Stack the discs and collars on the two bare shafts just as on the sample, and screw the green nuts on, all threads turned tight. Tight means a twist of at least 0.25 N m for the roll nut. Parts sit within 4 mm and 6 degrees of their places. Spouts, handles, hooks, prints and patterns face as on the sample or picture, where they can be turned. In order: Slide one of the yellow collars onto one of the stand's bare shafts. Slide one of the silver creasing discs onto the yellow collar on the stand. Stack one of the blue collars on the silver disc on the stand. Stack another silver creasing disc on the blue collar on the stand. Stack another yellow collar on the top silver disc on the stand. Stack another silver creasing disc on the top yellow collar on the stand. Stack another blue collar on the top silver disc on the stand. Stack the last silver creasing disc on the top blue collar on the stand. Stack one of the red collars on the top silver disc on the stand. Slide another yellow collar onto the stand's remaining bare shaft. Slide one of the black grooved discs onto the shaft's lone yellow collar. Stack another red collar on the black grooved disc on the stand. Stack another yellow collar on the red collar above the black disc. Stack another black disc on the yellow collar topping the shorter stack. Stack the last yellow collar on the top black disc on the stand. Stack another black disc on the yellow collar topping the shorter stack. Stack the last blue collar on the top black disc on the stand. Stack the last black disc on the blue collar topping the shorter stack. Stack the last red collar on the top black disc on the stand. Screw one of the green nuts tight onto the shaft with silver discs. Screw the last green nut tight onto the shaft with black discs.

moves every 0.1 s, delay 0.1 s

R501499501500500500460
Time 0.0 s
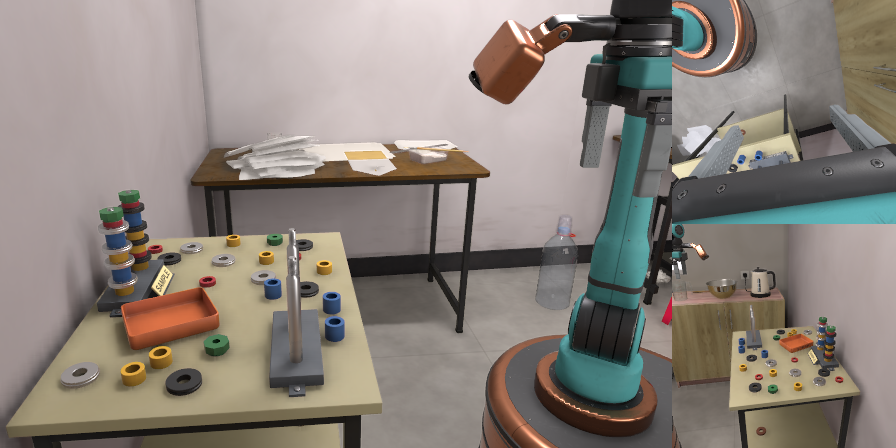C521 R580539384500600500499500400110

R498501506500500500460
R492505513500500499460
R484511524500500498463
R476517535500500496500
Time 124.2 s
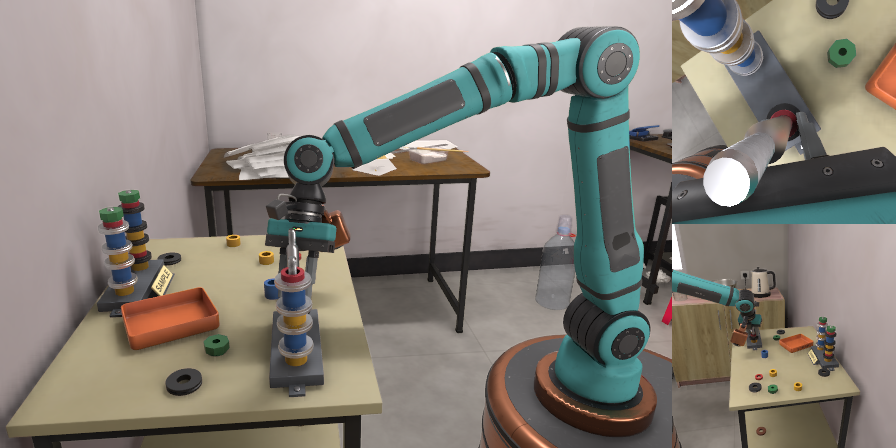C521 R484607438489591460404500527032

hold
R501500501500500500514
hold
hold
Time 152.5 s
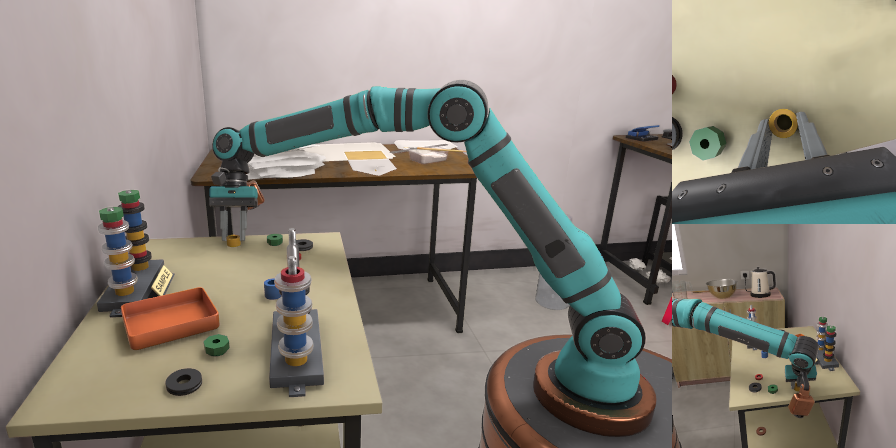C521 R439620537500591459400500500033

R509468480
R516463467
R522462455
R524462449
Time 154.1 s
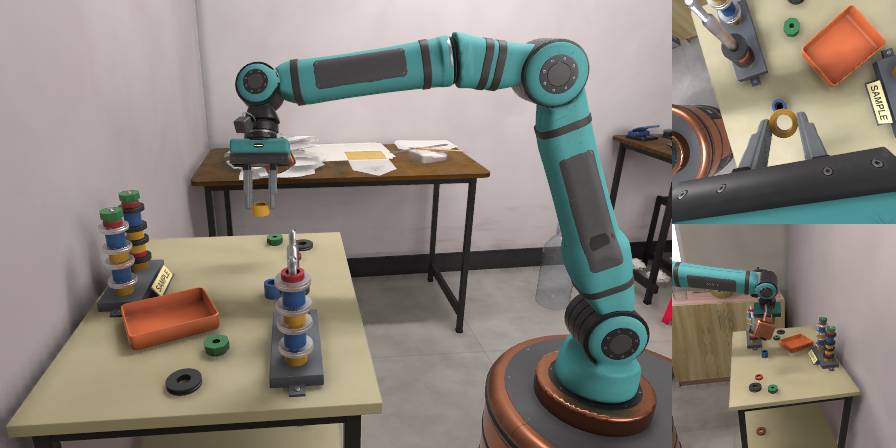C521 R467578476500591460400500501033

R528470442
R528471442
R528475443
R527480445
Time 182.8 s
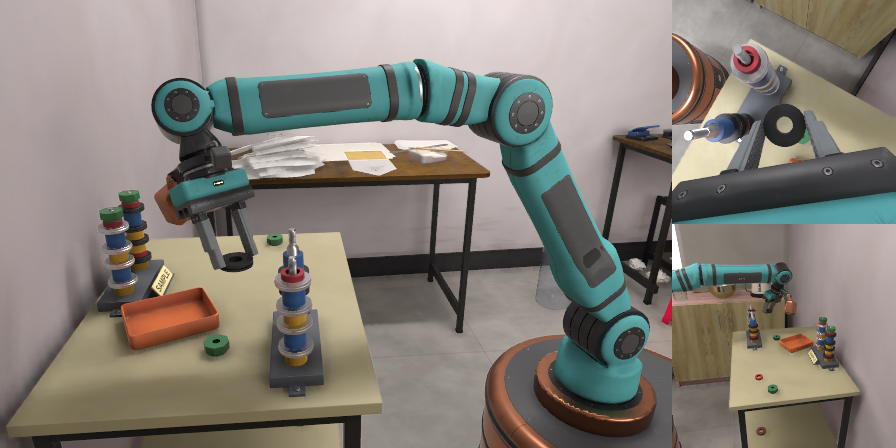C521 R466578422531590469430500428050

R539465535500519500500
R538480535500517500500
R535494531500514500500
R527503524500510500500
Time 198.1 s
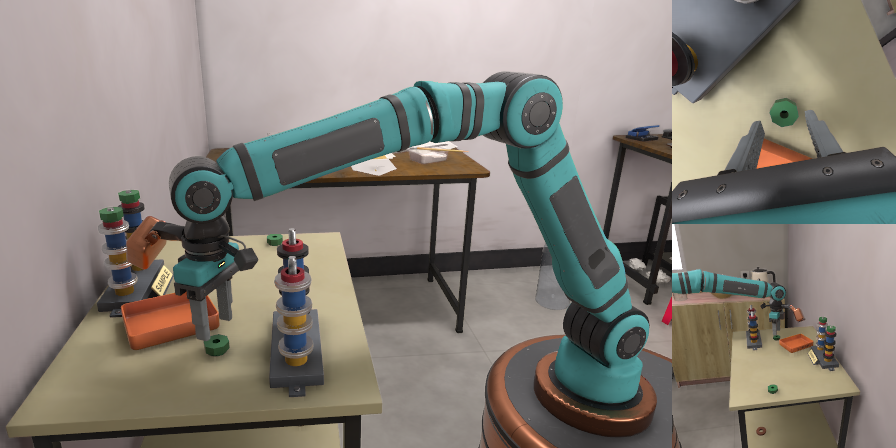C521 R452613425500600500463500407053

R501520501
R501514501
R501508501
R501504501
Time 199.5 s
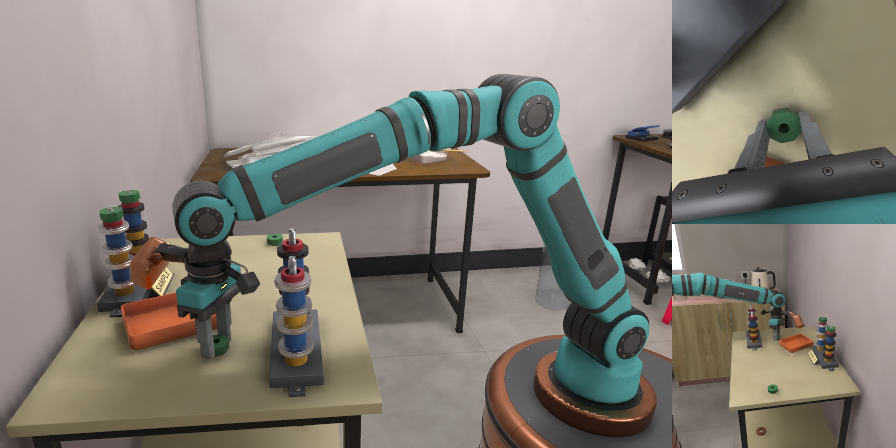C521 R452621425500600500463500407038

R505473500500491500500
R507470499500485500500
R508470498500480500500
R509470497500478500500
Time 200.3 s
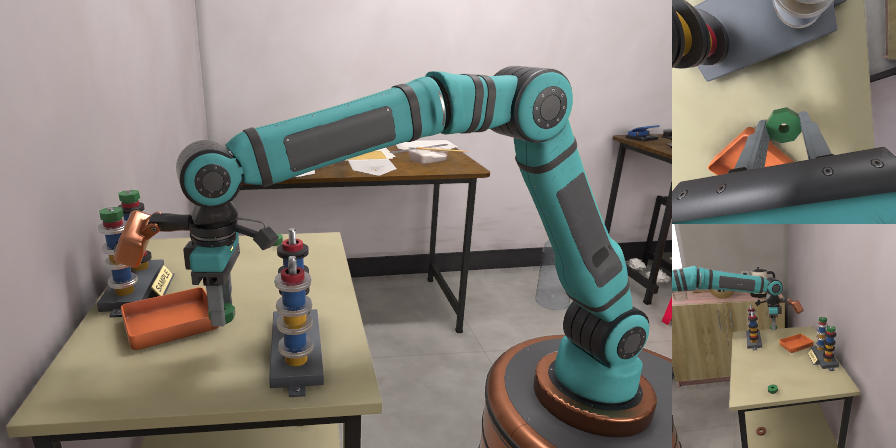C521 R457604423500600500500500400038

R512469497499476500500
R512470497499476500500
R512470496500476500500
R512470496500477500500
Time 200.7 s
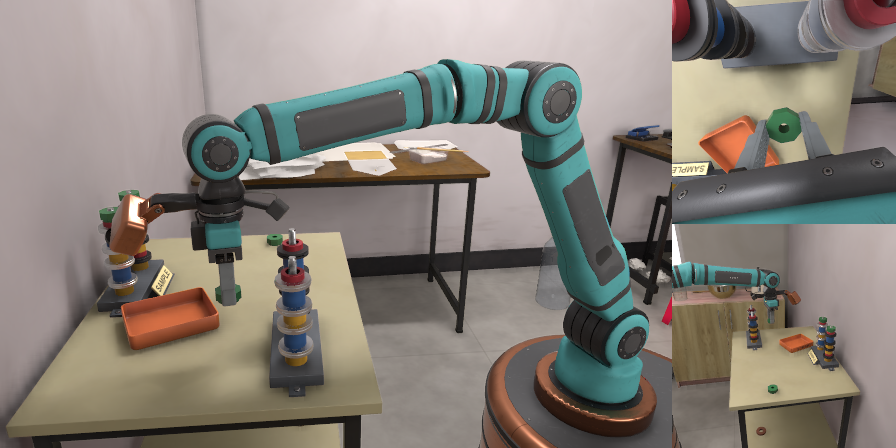C521 R460595422500600500527500404038

R512470496500477500500
R512470497500477500500
R512471497500476500500
R512471496500476500500
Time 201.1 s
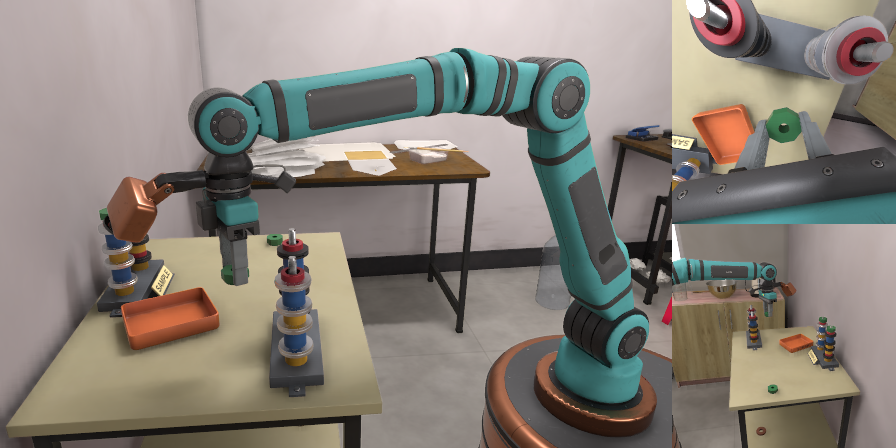C521 R464585420499600500552500414038

R513472496500476499500
R514471496500476500500
R515471496500476500500
R516471495499476500500
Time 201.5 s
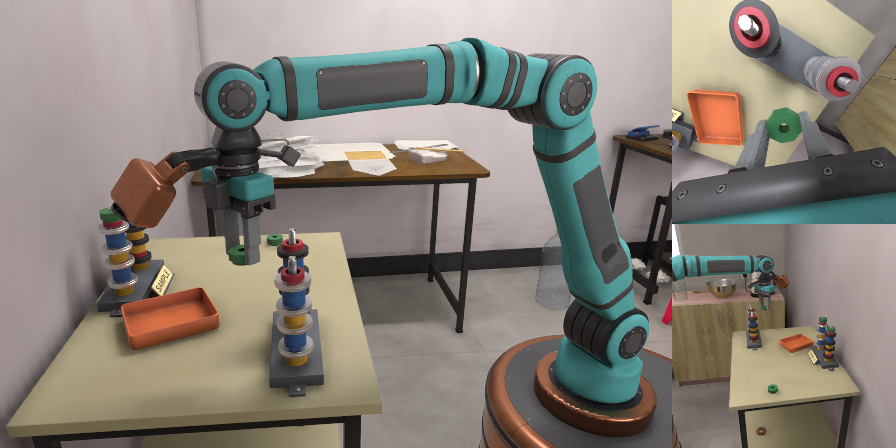C521 R468577419500600500573500432038

R517473494499477500500
R517475494500477499500
R519476494500477500500
R520476494500476500500
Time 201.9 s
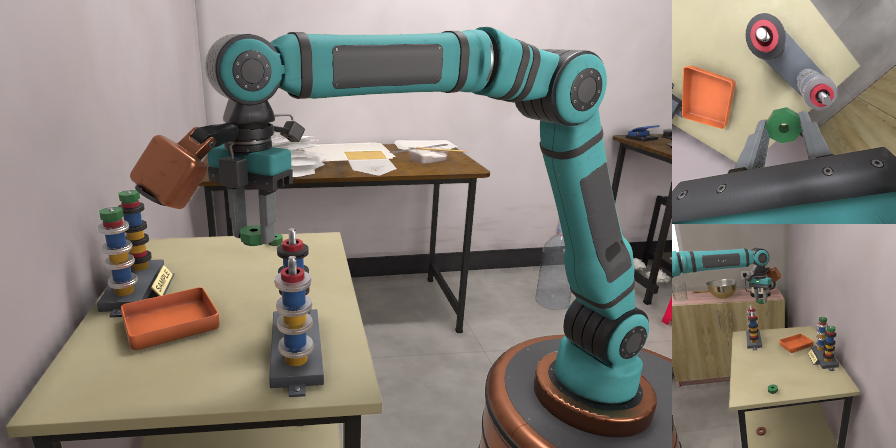C521 R473568416500600500589500454038

R522478493500477500500
R523482492500477500500
R522488492500480500500
R521492493500483500500
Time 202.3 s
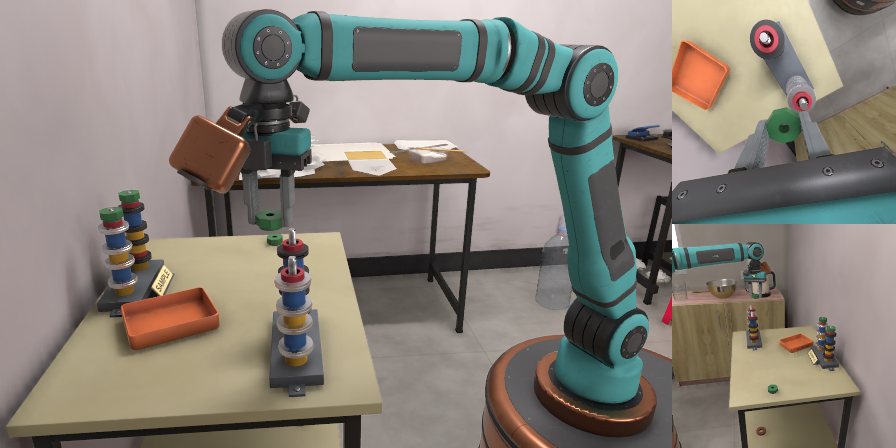C521 R480562414500600500598500479038

R519495494500489500500
R516498495500494499500
R511499496
hold
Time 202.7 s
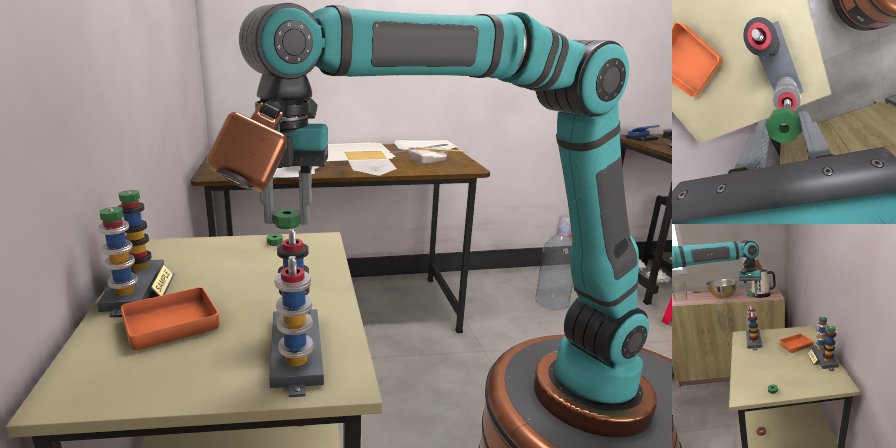C521 R485561411500600500600500492038

R503498500499499500500
R502498501
hold
hold
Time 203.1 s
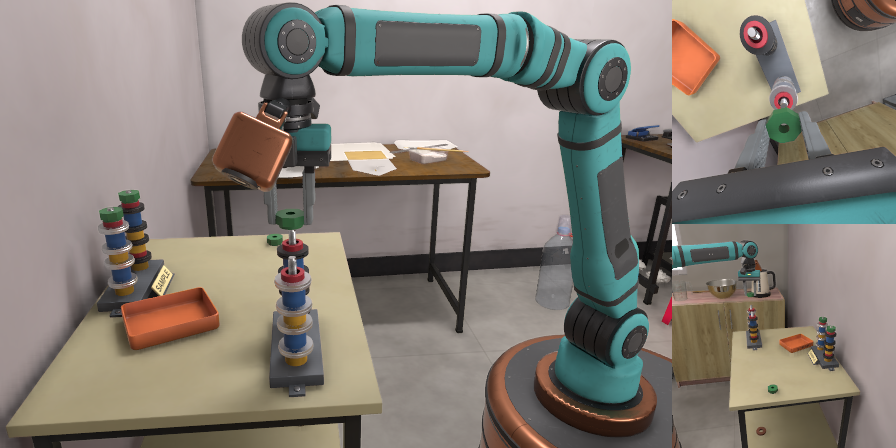C521 R486561411500600500600500493038

R501507501
R501516501
R501524501
R501525501
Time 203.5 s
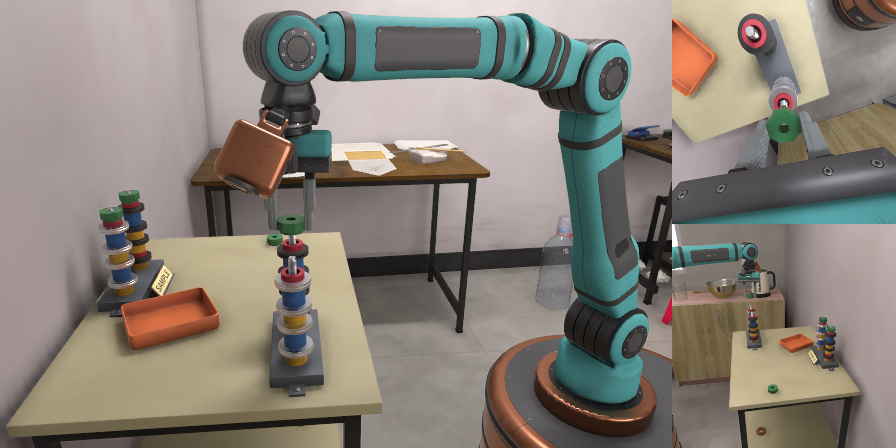C521 R486564411500600500600500493038

R501522501
R501517501
R501514501
R501511501
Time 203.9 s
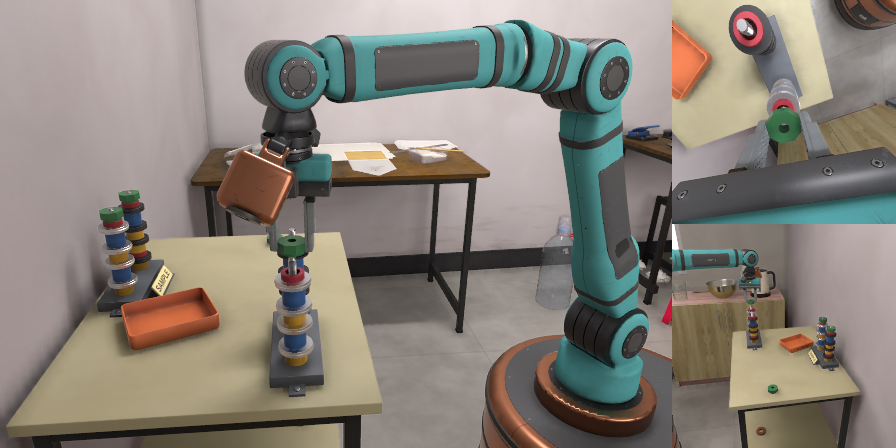C521 R486572411500600500600500493038

R501510500
R501510501
R501509501
R501507501
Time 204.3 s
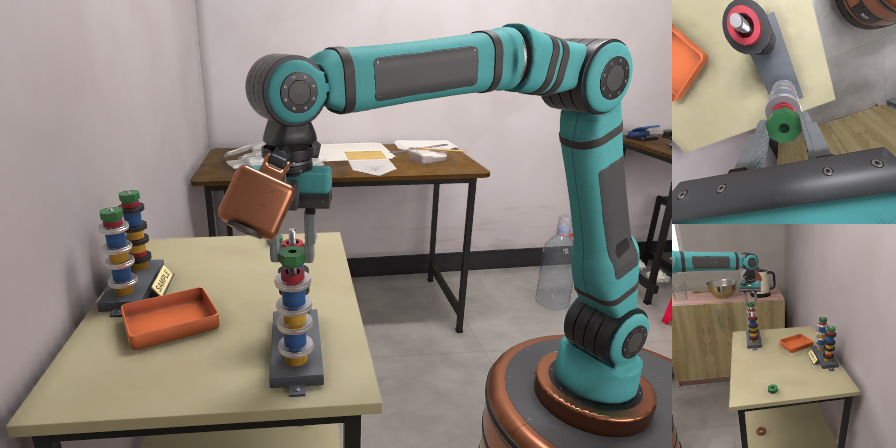C521 R486576411500600500600500493038

R501504501
hold
hold
R501501501500516500500
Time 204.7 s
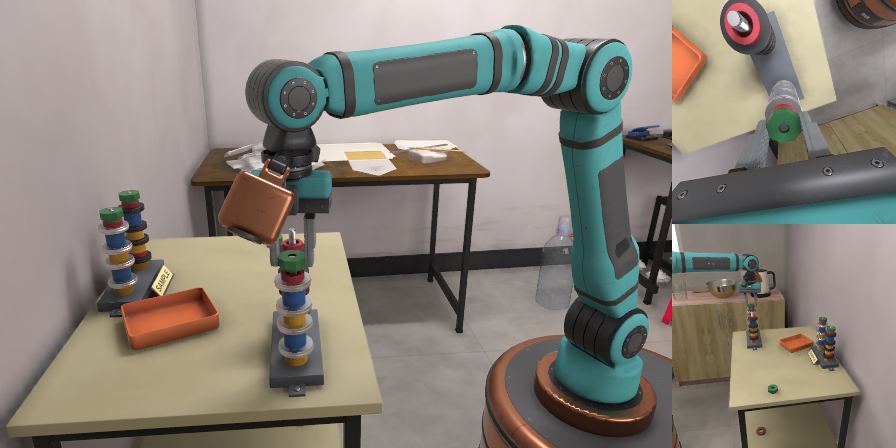C521 R486577411500600500600500493038

R501501501500533500500
R501501501500551500500
R501501501500560500500
R501502501500566500500
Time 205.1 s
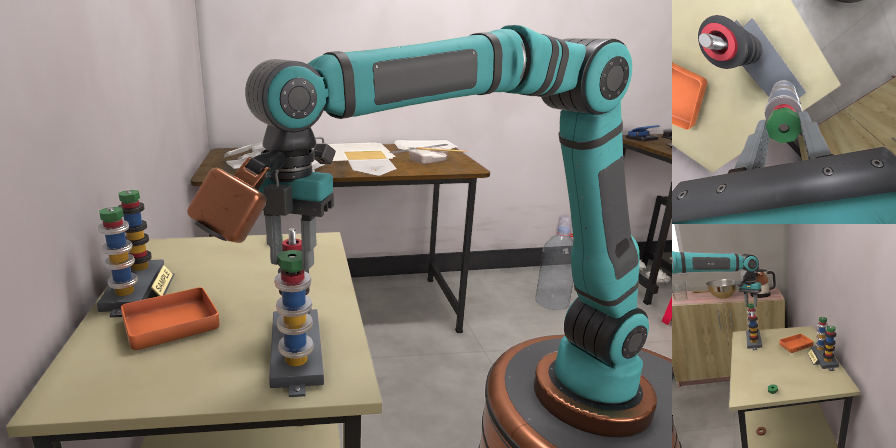C521 R486577411500600500590500457038

R501502501500568500500
R501502501501568500500
R501501501501568500500
R501501500500568500500
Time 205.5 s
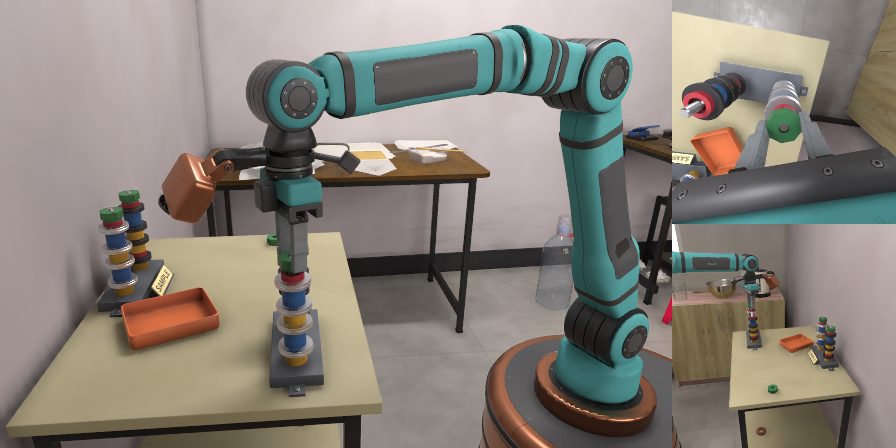C521 R486577411500600500536500407038

R501501500500569500500
R501501501500569500500
R501500501500569500500
R501500501500569500500
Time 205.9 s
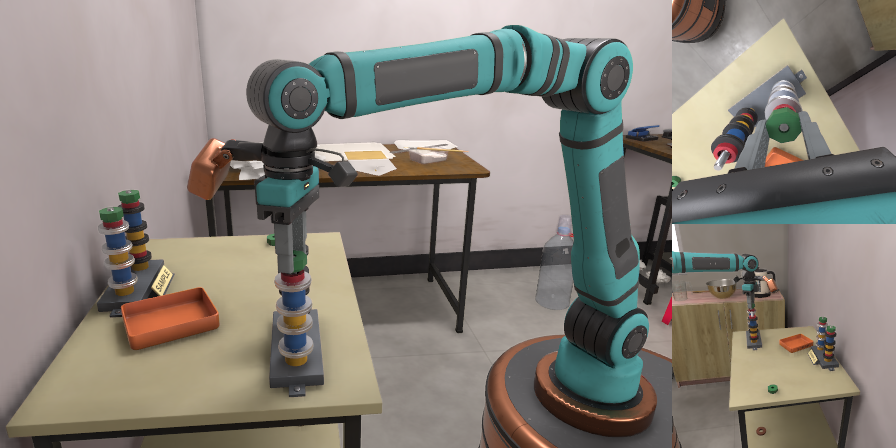C521 R486577411500600500461499408038

R501499501500569500500
R501499501500569500500
R501499500500568500500
R501499500500568500500
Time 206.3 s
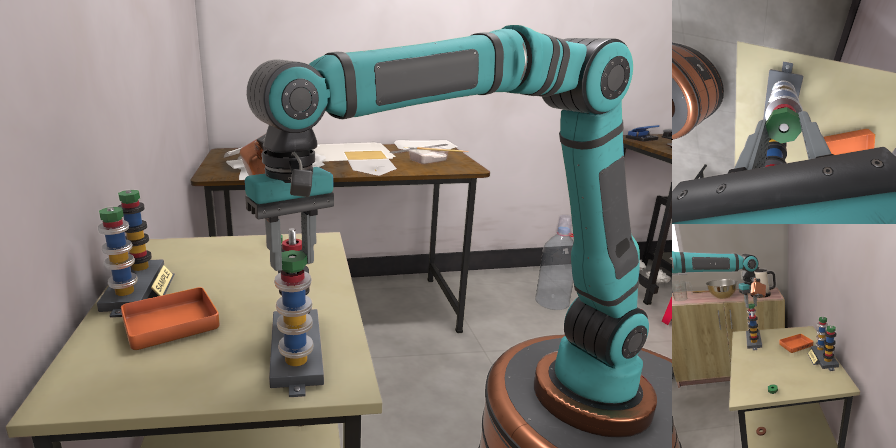C521 R486577411499600500407499462038

R501499500500568500500
R501499501499568500500
R501499501499566500500
R501499501499557500500
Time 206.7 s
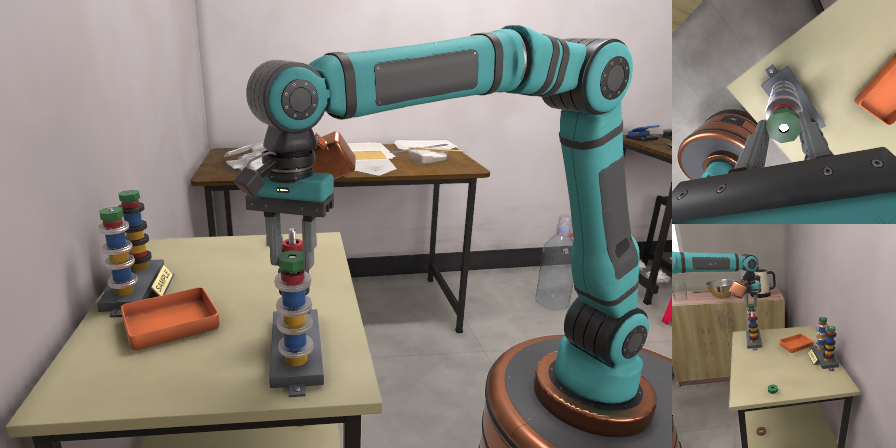C521 R486577411500600500407500538038

R501499501499545500500
R501499500499528500500
hold
hold
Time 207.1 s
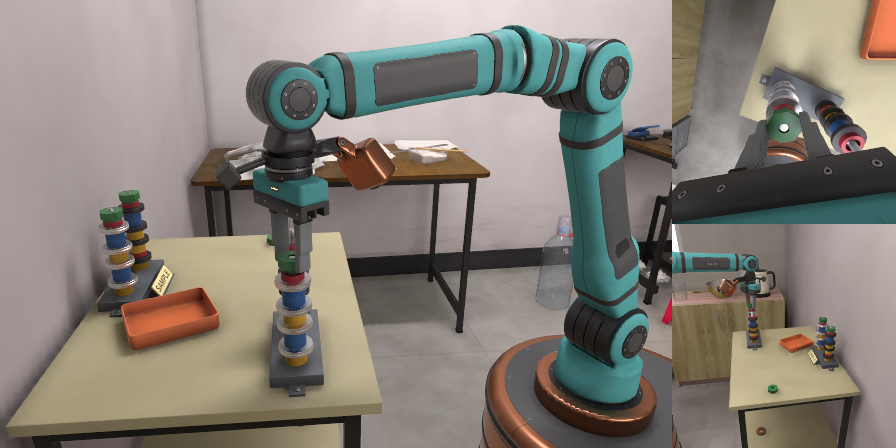C521 R486577411500600500436500576038

hold
hold
R501498501500500500513
hold
hold
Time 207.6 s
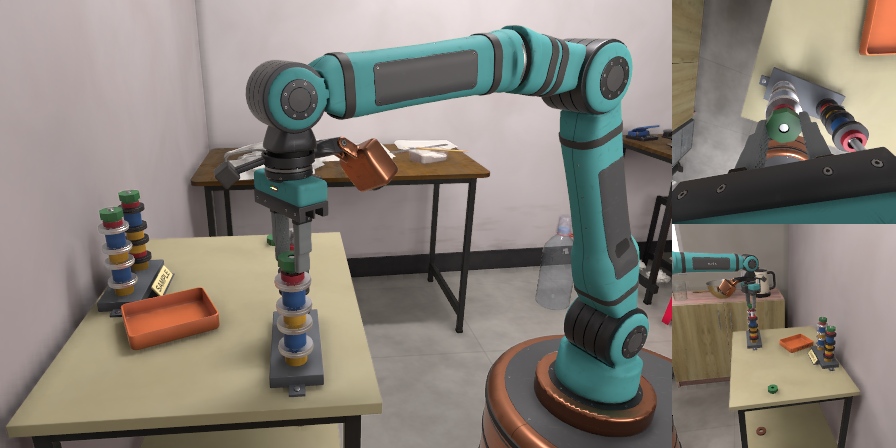C521 R486577411500600500437500578041

R501498501
R501498501499497500500
R501499501499483500500
R501499501500465500500
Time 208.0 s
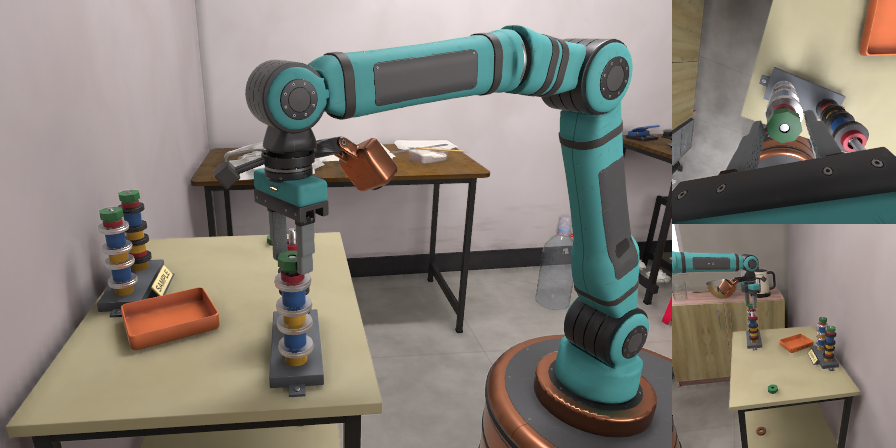C521 R486577411500600500436500577051

R501499501500447500500
R501498500500436500500
R501498501500430500500
R501498501500428501500
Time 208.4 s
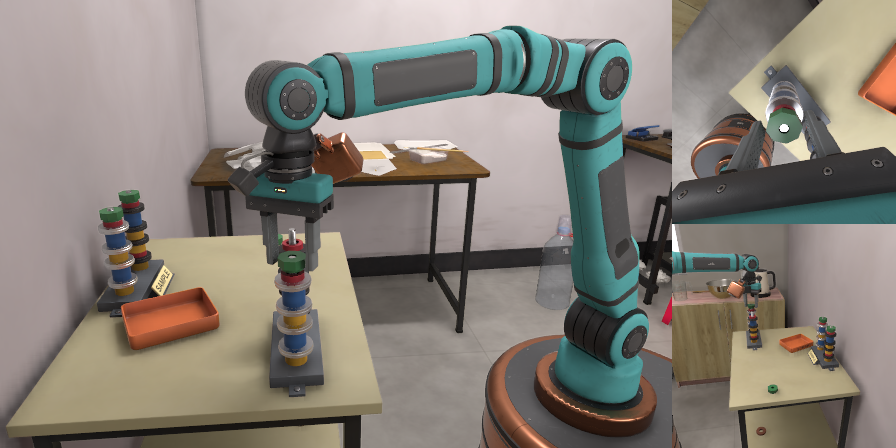C521 R486577411500600500404500529051

R501498501500427501500
R501498501500427501500
R501499501500427500500
R501499501500428500500
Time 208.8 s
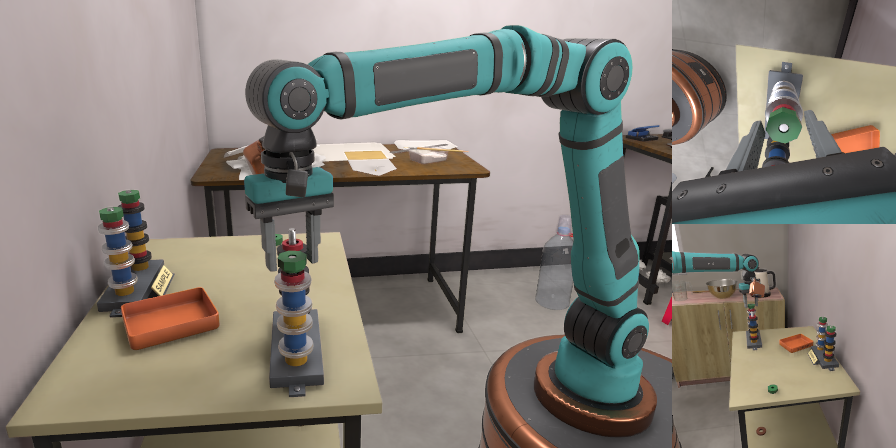C521 R486577411500600500414500449051

R501499501500428500500
R501498501499427501500
R501498501499427501500
R501498501499427500500
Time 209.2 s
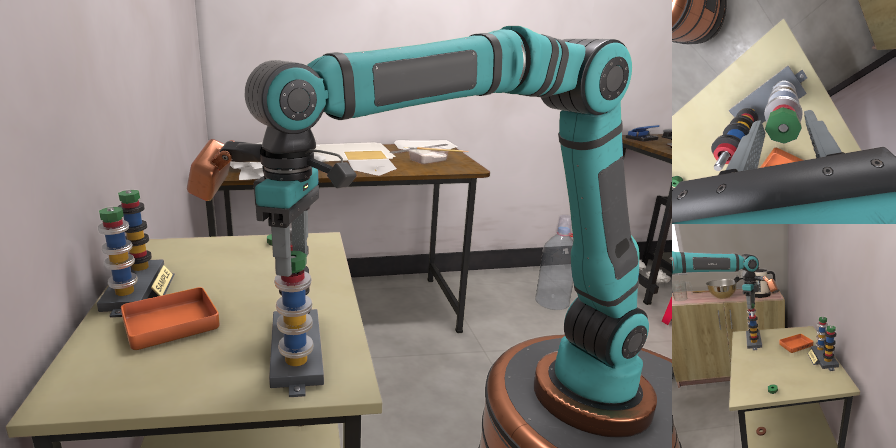C521 R486577411500600500479500402051

R501499501500427500500
R501499501500427500500
R501498501500427500500
R501498501499427500500
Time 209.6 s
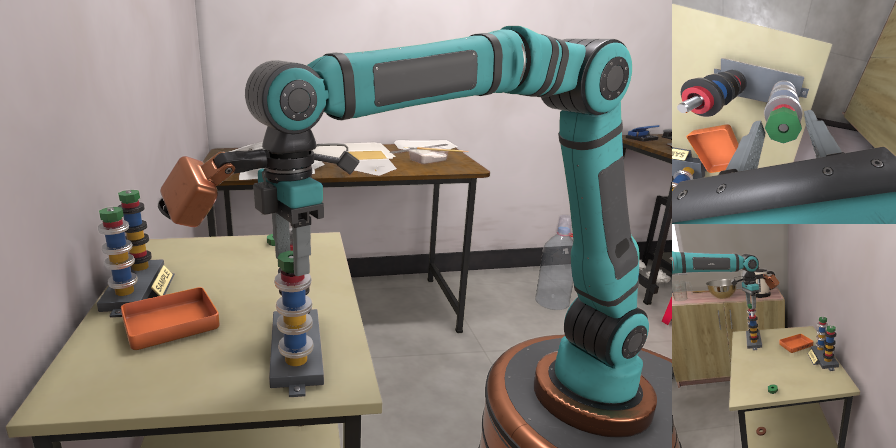C521 R486577411500600500558500419051

R501498501499427500500
R501499501499428500500
R501498501500428500500
R501499501500428500500
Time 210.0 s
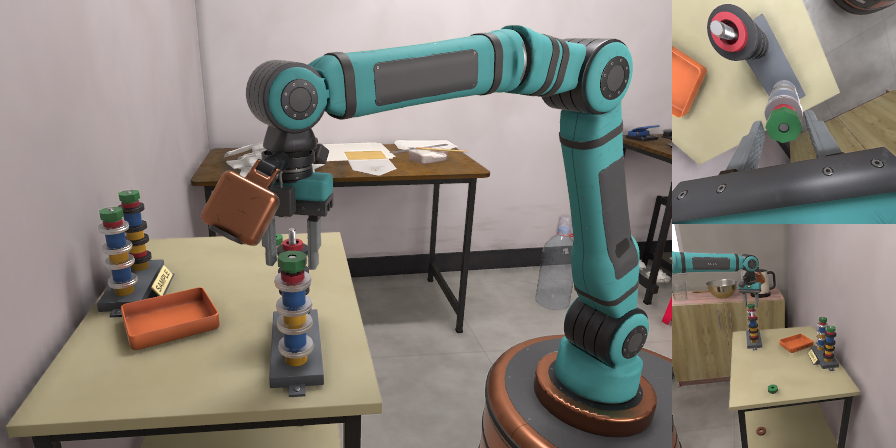C521 R486577411500600500599500488051

R501499501500427500500
R501499501500427500500
R501498501500427500500
R501498501500429500500
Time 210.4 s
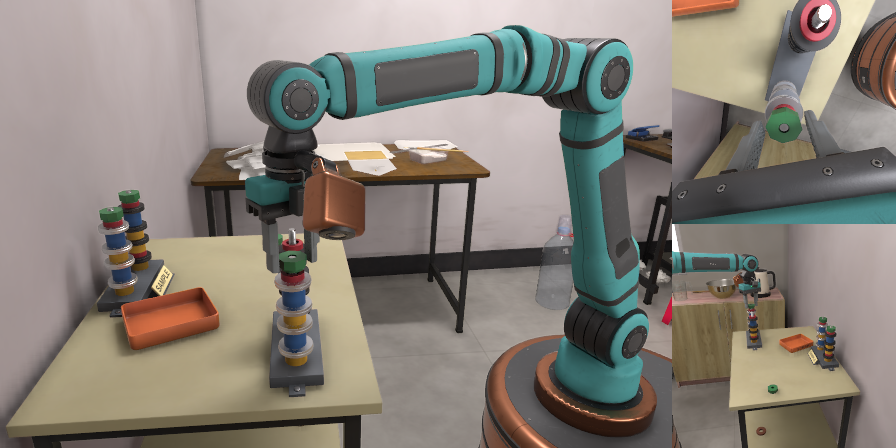C521 R486577411499600500576501565051

R501498501501439499500
R501499501501452500500
R501499501501470500500
R501499501500485500500
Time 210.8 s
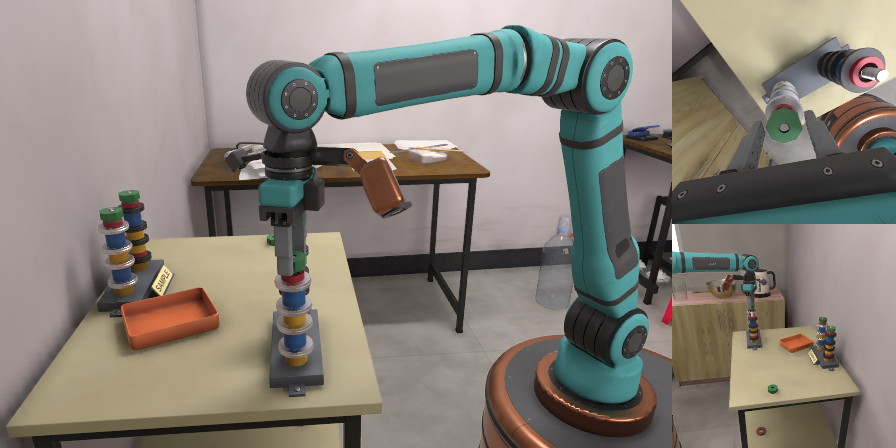C521 R486577411500600500519500598051

hold
hold
hold
R501498501500500500477
hold
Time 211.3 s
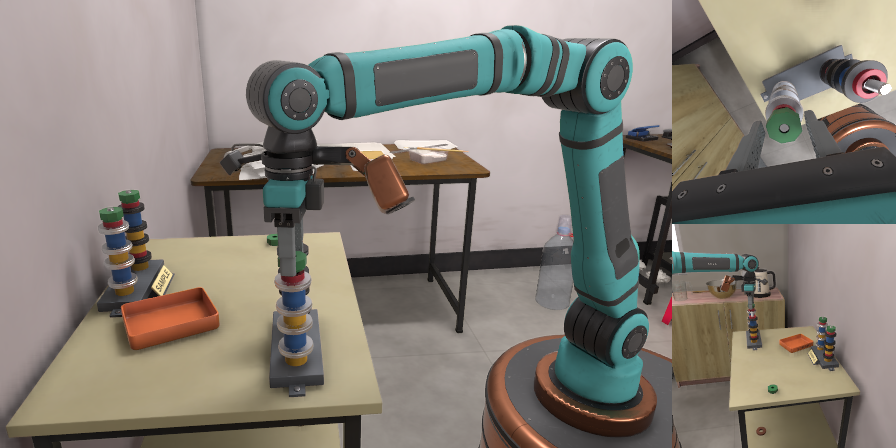C521 R486577411500600500511500599051

hold
hold
hold
hold
R501498501500517500500
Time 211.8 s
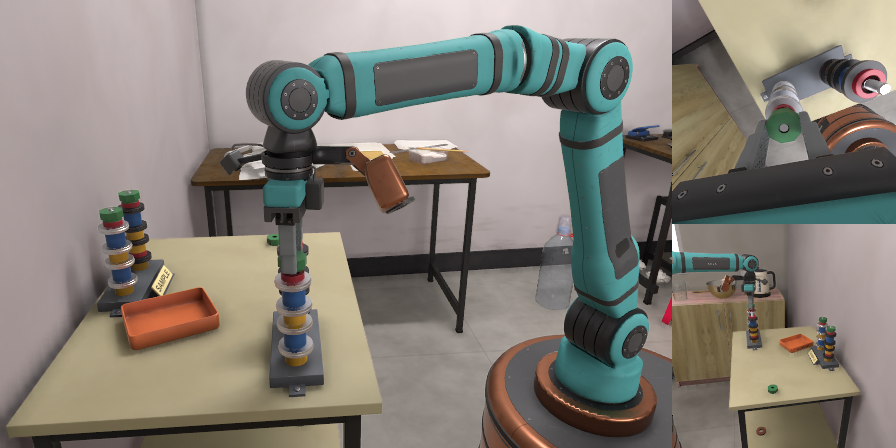C521 R486577411500600500511500599038

R501498501500536500500
R501498501500554500500
R501498501500564500500
R501498501500570500500
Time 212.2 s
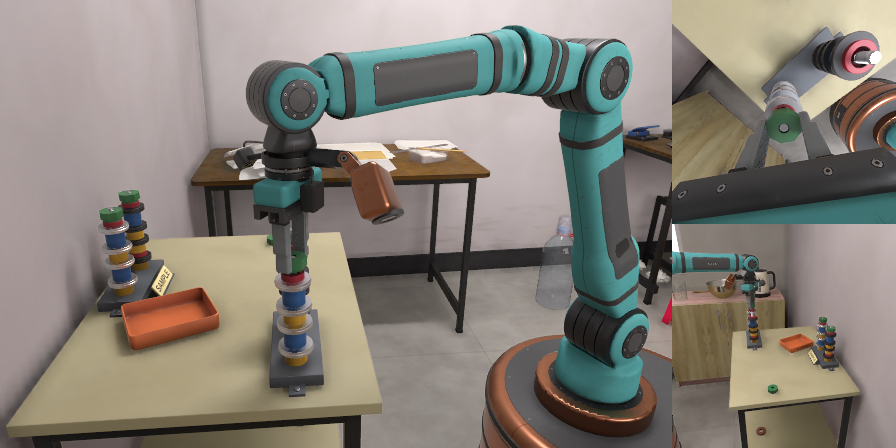C521 R486577411500600500549500587038

R501498501500572500500
R501498501500573500500
R501498501500573500500
R501498501500573500500
